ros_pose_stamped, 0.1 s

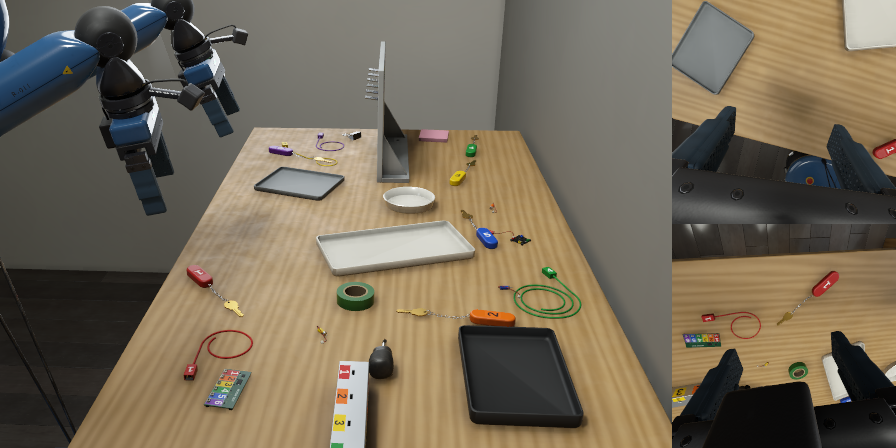R 457 14 233, 12 19 -97, -24 96 16, 94. L 446 393 222, 33 16 -93, 16 -98 -11, 94. Base. Camera 862 -900 617, -14 90 -42, 99 16 -1
right_pose: {position: {x: 0.4574, y: 0.0140, z: 0.2326}, orientation: {x: -0.115, y: 0.987, z: 0.090, w: 0.072}}
right_gripper: {position: 0.0940}
left_pose: {position: {x: 0.4456, y: 0.3933, z: 0.2216}, orientation: {x: -0.980, y: -0.067, z: -0.175, w: 0.070}}
left_gripper: {position: 0.0940}
base: {forward: 0.0000, left: 0.0000, turn_left: 0.000}

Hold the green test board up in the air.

right_pose: {position: {x: 0.4574, y: 0.0158, z: 0.2327}, orientation: {x: -0.115, y: 0.987, z: 0.089, w: 0.072}}
left_pose: {position: {x: 0.4456, y: 0.3951, z: 0.2208}, orientation: {x: -0.980, y: -0.067, z: -0.174, w: 0.069}}
base: {forward: 0.0105, left: -0.0250, turn_left: 0.065}
